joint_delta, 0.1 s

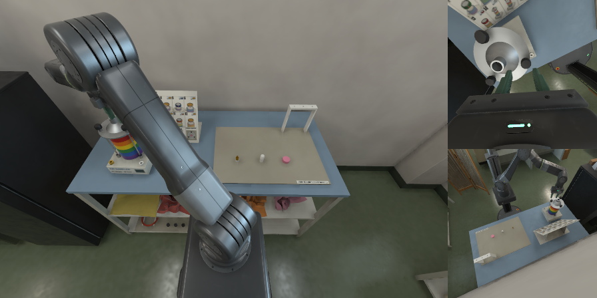R joints -53 46 57 0 77 77, 483 456 1091, 0 0 -100, -41 -91 0, 44. Torso joints 533. Base. Head 1 49. Camera -91 4 1571, 65 1 -76, 2 -100 0

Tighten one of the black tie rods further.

R490511471501519220500 E499500
